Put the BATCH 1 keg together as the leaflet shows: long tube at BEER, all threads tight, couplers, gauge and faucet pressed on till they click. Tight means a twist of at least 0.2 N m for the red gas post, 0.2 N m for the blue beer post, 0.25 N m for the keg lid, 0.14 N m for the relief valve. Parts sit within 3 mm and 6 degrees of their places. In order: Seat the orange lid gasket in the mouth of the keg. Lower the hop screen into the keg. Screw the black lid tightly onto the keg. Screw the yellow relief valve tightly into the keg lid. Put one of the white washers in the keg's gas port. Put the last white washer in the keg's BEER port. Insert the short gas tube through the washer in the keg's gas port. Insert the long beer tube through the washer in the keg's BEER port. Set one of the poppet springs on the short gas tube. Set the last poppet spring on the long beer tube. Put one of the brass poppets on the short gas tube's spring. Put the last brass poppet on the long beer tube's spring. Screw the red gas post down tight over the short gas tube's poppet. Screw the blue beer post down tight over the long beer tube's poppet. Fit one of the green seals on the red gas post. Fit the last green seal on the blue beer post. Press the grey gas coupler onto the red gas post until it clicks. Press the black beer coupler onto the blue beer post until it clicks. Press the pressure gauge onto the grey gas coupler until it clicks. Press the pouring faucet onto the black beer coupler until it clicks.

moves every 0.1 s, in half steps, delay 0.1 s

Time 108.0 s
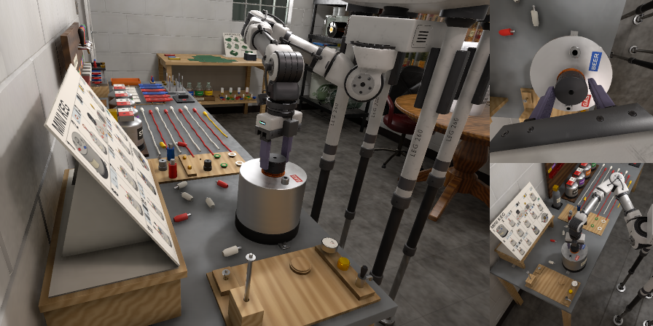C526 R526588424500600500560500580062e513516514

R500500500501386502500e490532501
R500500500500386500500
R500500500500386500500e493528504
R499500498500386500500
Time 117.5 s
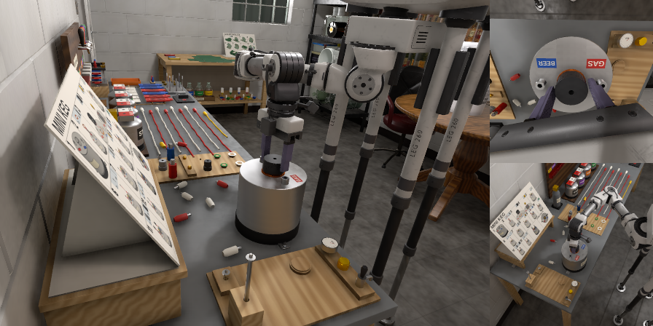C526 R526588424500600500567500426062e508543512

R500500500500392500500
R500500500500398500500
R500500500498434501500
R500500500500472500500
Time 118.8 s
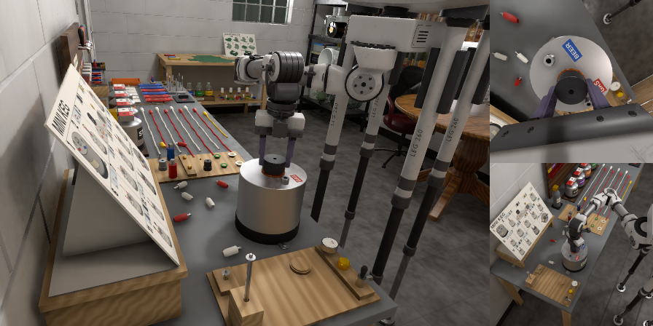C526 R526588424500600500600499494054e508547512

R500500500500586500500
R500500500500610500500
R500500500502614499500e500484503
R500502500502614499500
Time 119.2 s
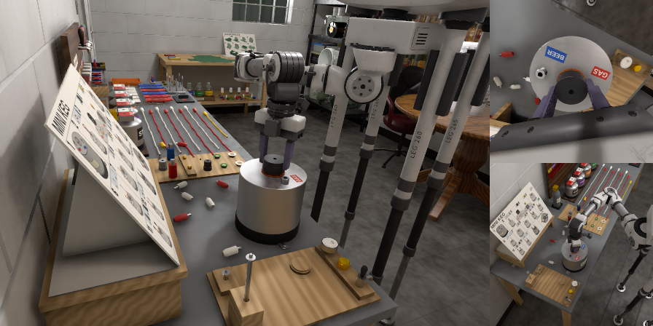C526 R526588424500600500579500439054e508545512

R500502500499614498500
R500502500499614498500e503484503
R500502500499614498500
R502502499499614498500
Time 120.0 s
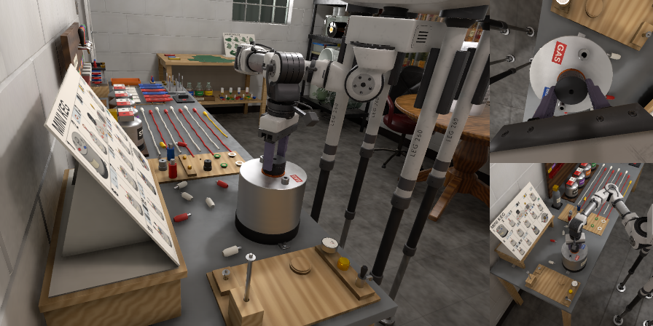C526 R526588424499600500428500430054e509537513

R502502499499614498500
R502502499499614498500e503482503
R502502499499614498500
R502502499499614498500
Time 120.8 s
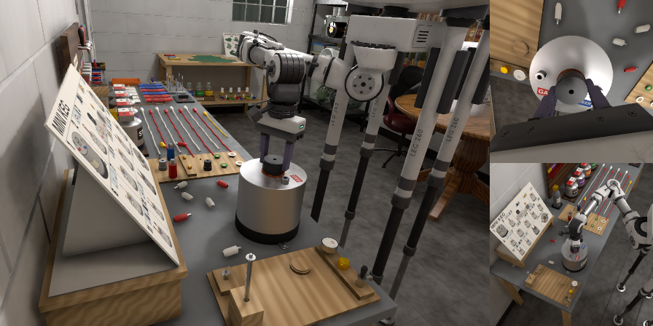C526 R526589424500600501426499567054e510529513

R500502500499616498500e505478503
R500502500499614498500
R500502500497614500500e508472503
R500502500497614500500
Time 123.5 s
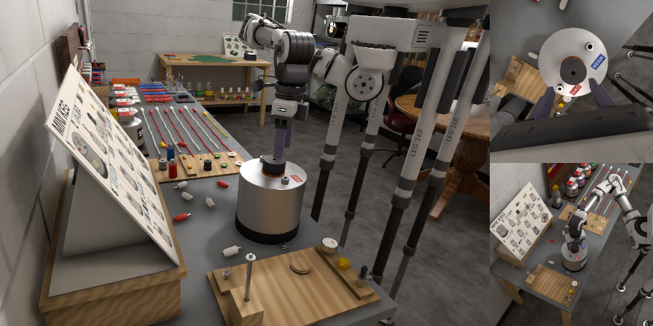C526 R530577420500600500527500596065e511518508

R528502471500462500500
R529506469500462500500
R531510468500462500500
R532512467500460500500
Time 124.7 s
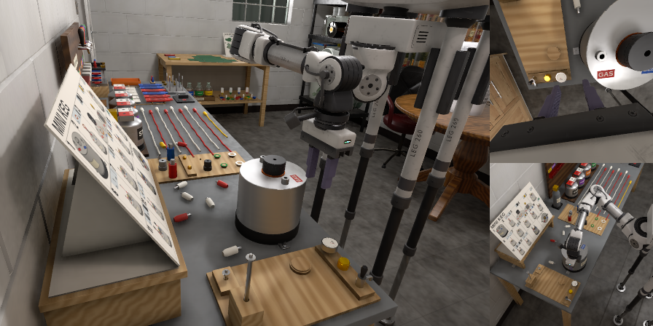C526 R549586400500600500449500586042e506525479

R532538464499460498500
R531540465500462500500
R531542468498462501500e508522448
R529546469498460501500e508520454
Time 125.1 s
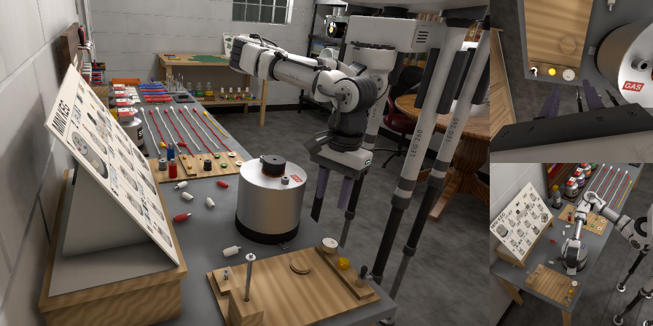C526 R556594393500600501427500569042e507530468

R526546472499460498500e509520458
R525548473499462498500e508526461
R520550477500462500500
R518552481500462500500
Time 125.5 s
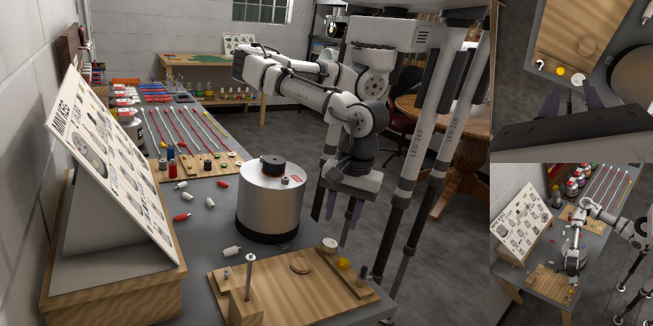C526 R561604387500600500411500546042e508535459

R515556484500468500500
R512558487498476501500
R508552491497486500500
R505542496
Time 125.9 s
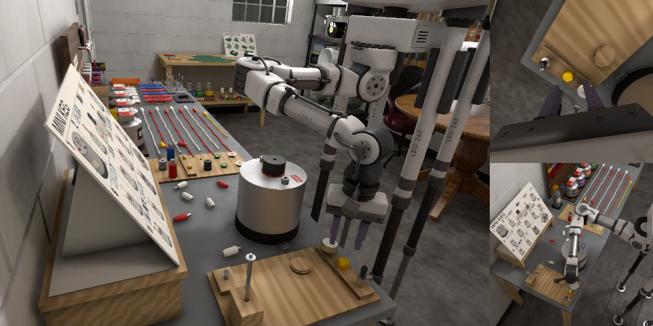C526 R565617383500600500403499523042e510544453

R502524499500500500500e500506497
hold
hold
hold
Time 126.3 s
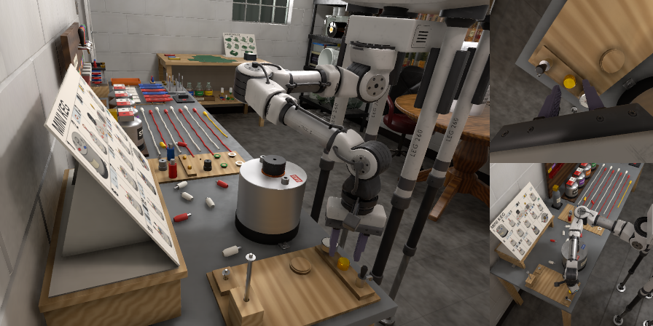C526 R565622383500600500402500522042e510545452

hold
R502504496
R503510492
R503518492
R502524496500500500495
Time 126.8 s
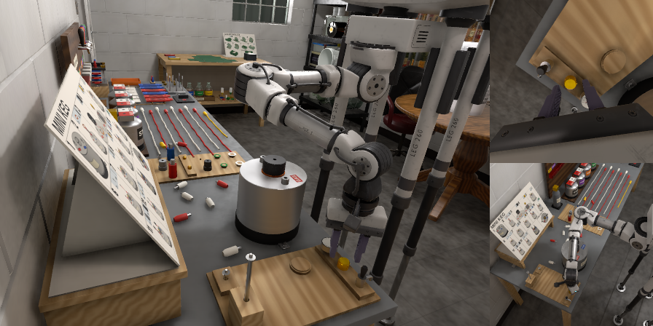C526 R566623382500600500403500522042e511546451

R500524500
R500520500
R500510500500500500495
hold
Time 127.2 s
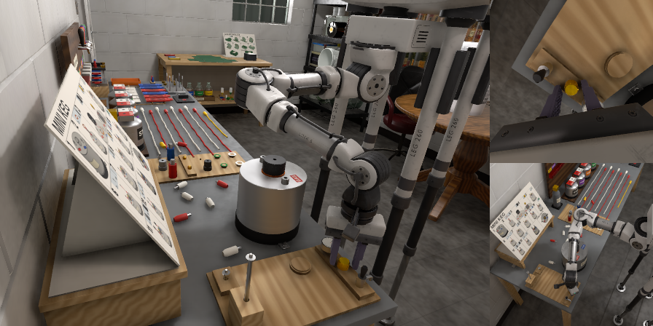C526 R566627382500600500402500522032e511548451

R500500500
R500500500500500500495
hold
R500500500500500500495
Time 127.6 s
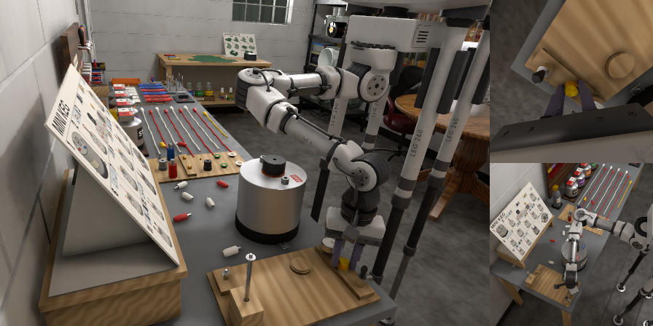C526 R566627382500600500402500522027e511548451

hold
R500500500500500500495
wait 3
R500484500
R500466500
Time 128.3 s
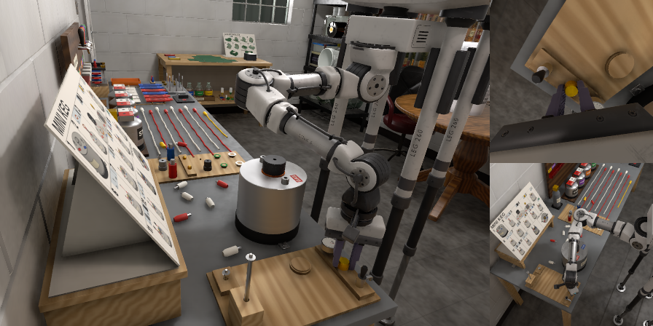C526 R566627382500600500402500522023e511548451

R495442504500494500500e492466512
R489428512500486500500
R481418521500476500500
R474418531500468500500e487454546
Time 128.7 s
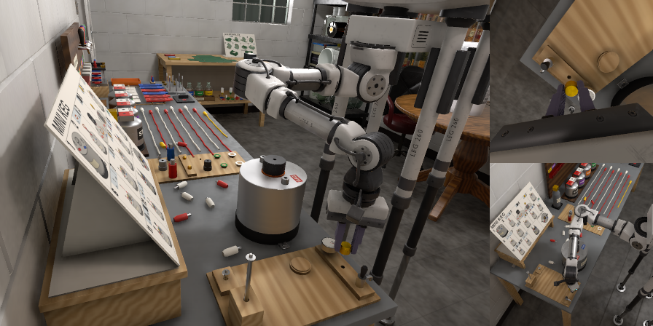C526 R564615383500600500401500516023e510542453

R465420539500462500500e484452561
R460422545500462500500e488454566
R454426551501462502500
R448428556501462502500
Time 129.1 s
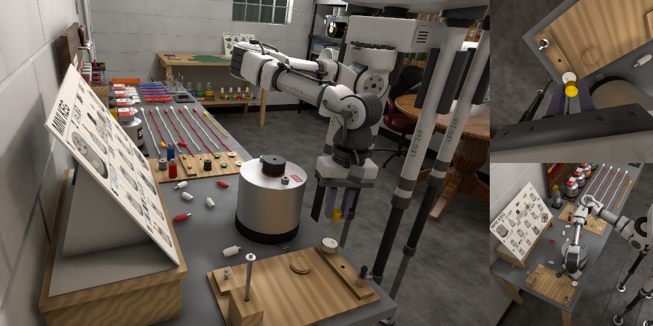C526 R557598391500600499401500490023e507533465

R446434560501462502500
R445438561500464500500
R445446561502464499500e501486589
R445452561503464500500
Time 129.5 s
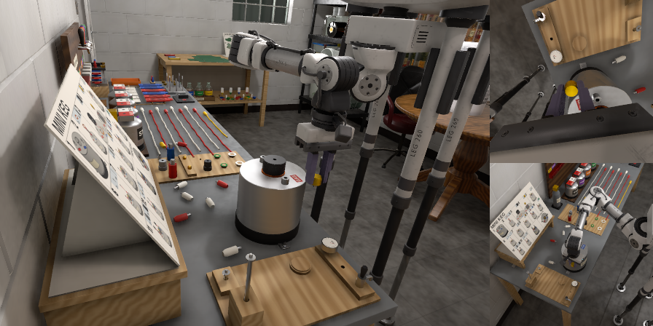C526 R546584403500600499407500464023e505529482

R446458560501462502500
R448466556501462502500
R452476552500462500500e511506565
R457484545500462500500
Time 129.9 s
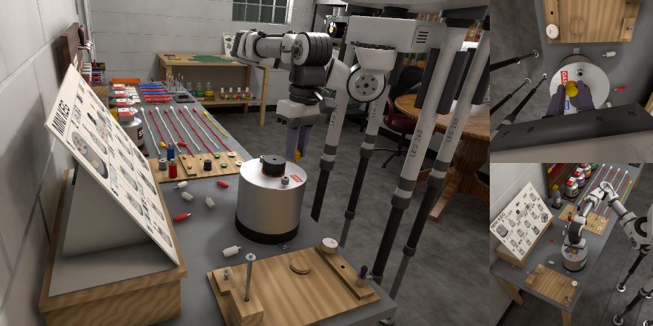C526 R535576416500600500419500441023e506528499

R465496539501462502500
R471506531501466502500
R480516520500478500500
R489520512500490500500
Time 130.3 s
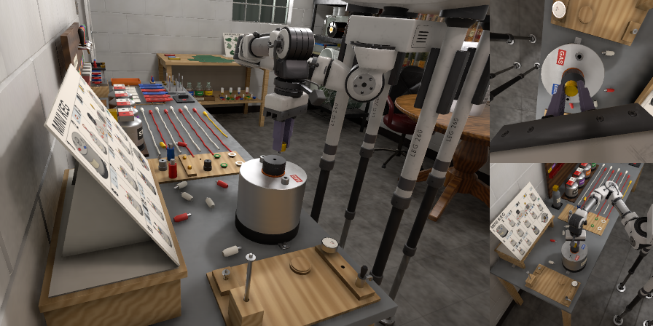C526 R527577423500600500438500422023e508533511

R494516505
hold
hold
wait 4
R498506501
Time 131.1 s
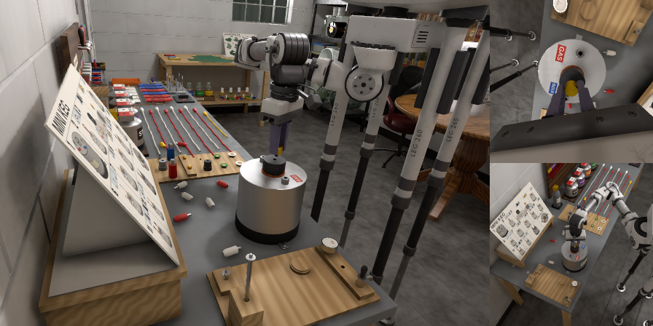C526 R527579424500600500438500421023e508534512

R496512501
R496512501
R497508500
R500508500
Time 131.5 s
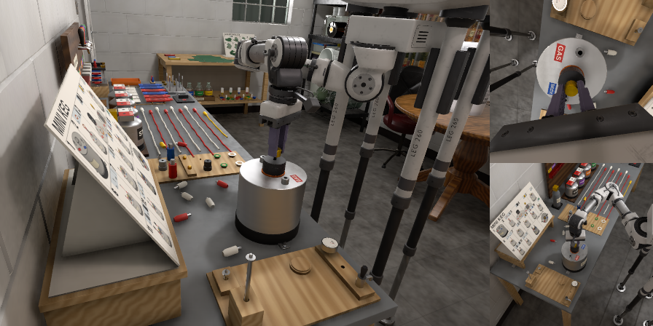C526 R526581424500600500438500421023e508535512

R500508500
hold
hold
hold
R500504500
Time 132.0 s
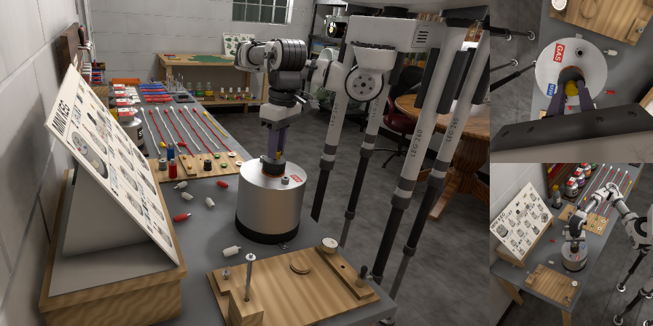C526 R526582424500600500438500421023e508536512

R500508500
hold
R500504500500506500500
R500504500500542500500e503486503
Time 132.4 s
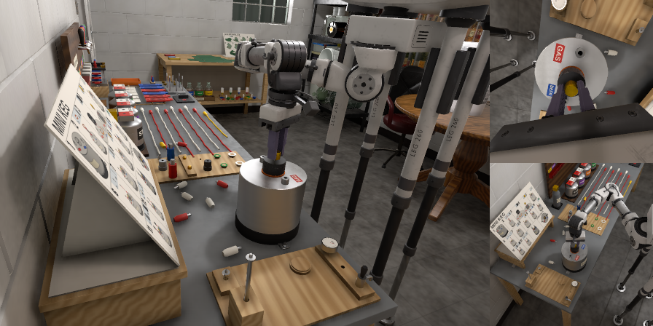C526 R526582424500600500437500422023e508536512

R500504500500584500500
R500504500500608500500
R500504500500612500500e504476505
R500504500500612500500
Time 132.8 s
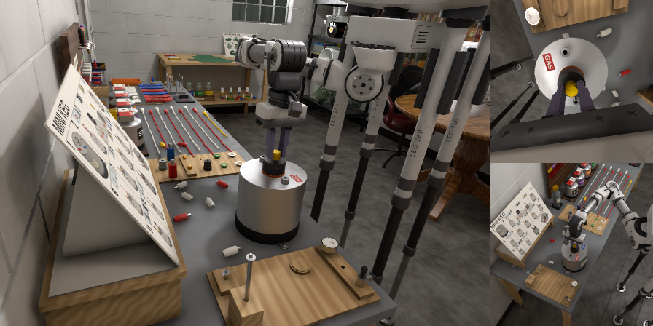C526 R526582424500600500405500467023e509533512

R501504502500612500500e507468505
R501504502500614500500
R503504500500614500500
R503504500500612500500e507470505
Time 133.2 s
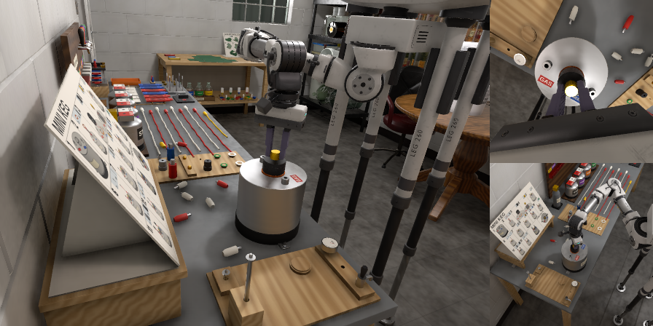C526 R526582424500600500410500544023e510527513

R503504500499612498500
R503504500499612498500e511462501
R503504500499612498500
R503504500500612500500
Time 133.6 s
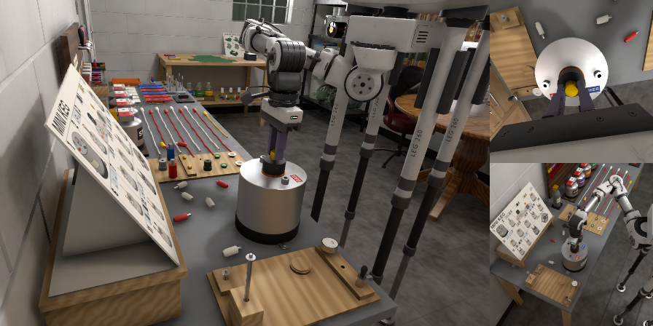C526 R526582424499600500467500595023e512521514

R503504500499614498500
R503504500499614498500e503494500
R504504499499612498500
R504504499499612498500
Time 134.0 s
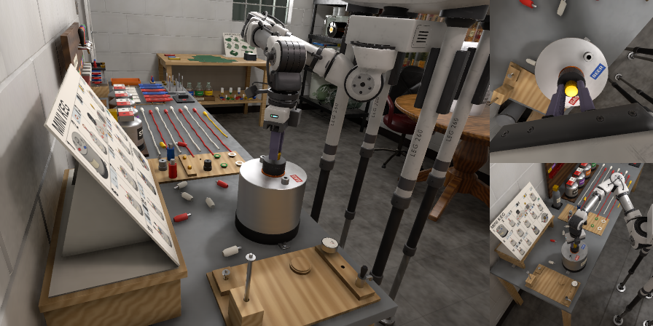C526 R526582424499600500553500585023e513515514

R504504499499606498500
R504502499499570498500
hold
hold
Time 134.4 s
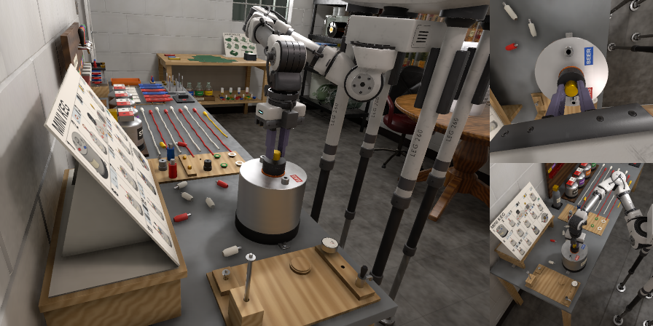C526 R526582424499600500587500549023e515512513

hold
R503502497500500500510
R503502497500500500508
hold
R504502499499500498500
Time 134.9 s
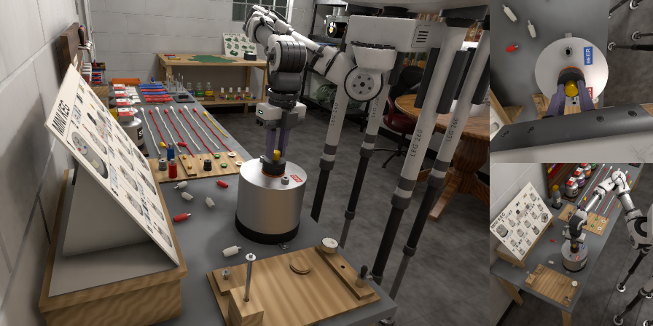C526 R526582424499600500587500549029e515511513

R500502500
hold
R498500501500476500500
R500500500500434500500
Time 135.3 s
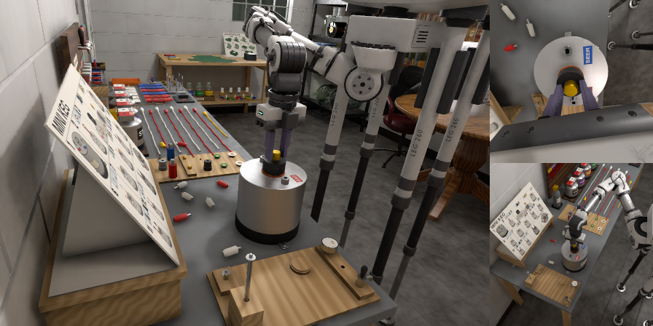C526 R526583424500600500587500550031e515512513

R500500500500400500500e489534502
R500500500500388500500
R500500500500386500500e490534501
R500500500500386500500
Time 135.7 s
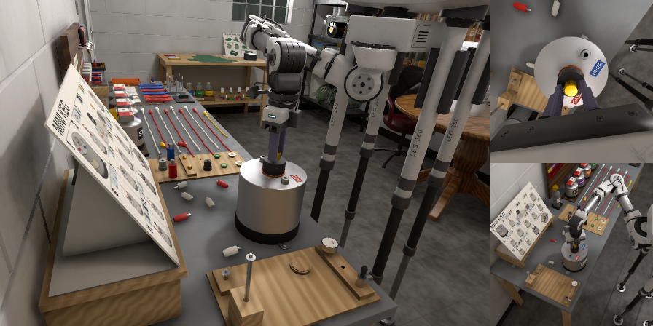C526 R526583424500600500535500594031e513518514

R497500500501386502500e490532498
R499500498498386501500
R500500500500386500500e493528498
R500500500500386500500
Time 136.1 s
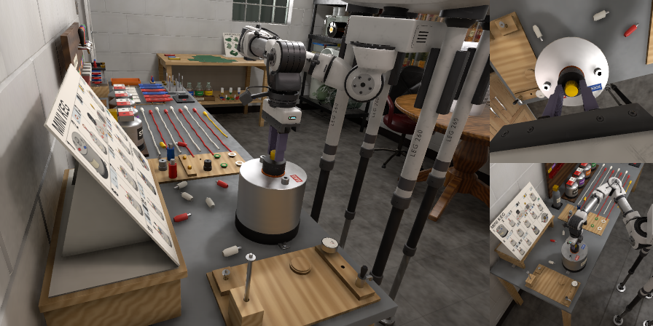C526 R526583424500600500448500586031e510527514

R500500500501386502500e493526495
R502500499501384502500
R500500500500384500500e496522495
R500500500500386500500
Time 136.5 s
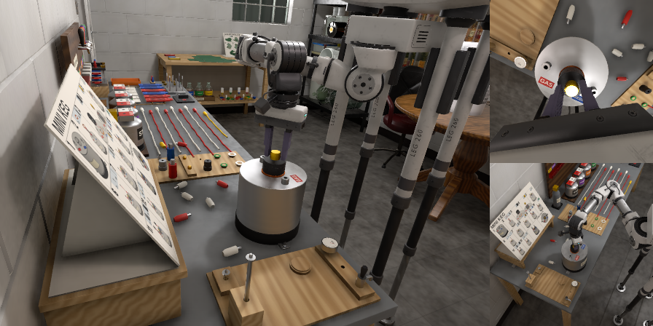C526 R526583424500600500405500531031e509531513

R498500501498386501500
R500500500498386501500e498524494
R500500500501386502500
R500500500501386502500
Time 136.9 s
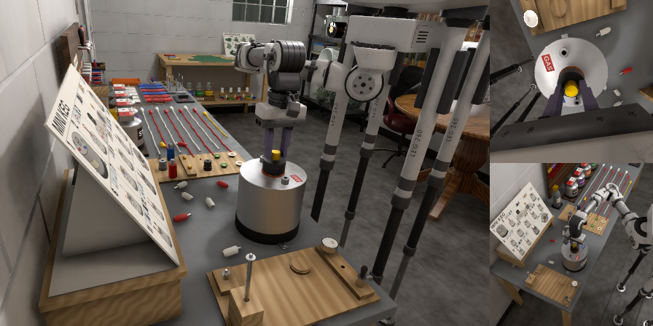C526 R526583424500600500417500444031e508538512

R500500500500386500500e502492499
R500500500500386500500e503480503
R500500500501386502500e500490500
R502500499500386500500
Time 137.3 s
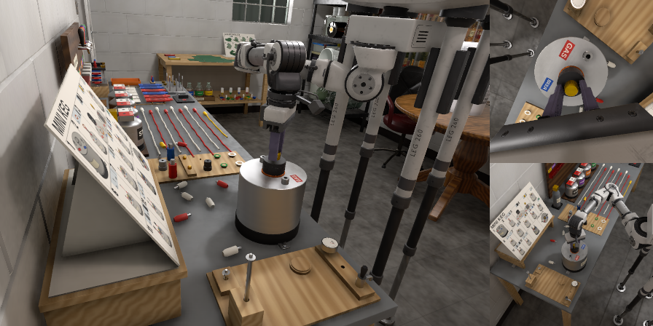C526 R526582424500600500473500404031e508537512

R500500500500386500500e500504500
R500500500500386500500e502482506
R500500500498386501500e503488503
R500500500500386500500
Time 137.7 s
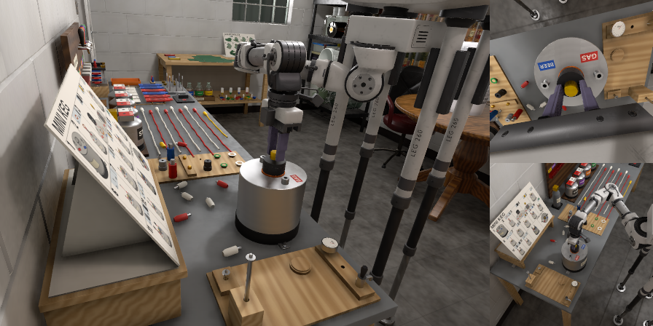C526 R526583424500600500551500414031e508537512

R498500501500410500500
R500500500500452500500e499508498
R500500500
hold
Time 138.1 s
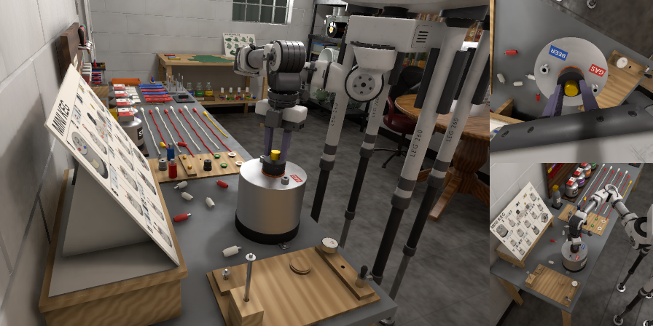C526 R526582424500600500587500450031e508539512

R500502500500500500482
R500500500
hold
hold
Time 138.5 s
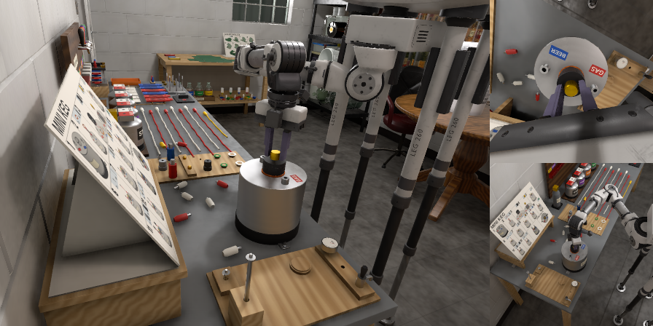C526 R526583424500600500587500450024e508539512

hold
hold
R500500500500526500500
R500500500500568500500e503482503
R500500500500602500500
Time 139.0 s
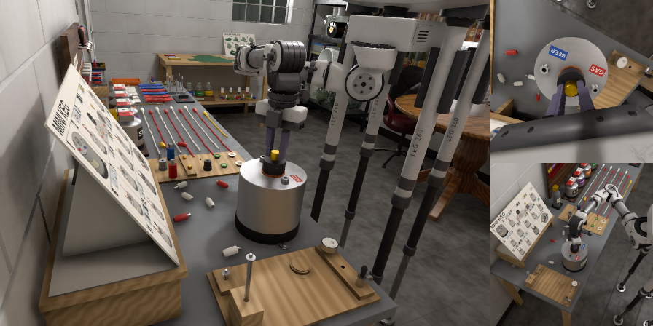C526 R526583424500600500584500445023e508539512

R500500500500614500500
R500500500500616500500e504472505
R500500500500616500500
R500500500500616500500e505468503
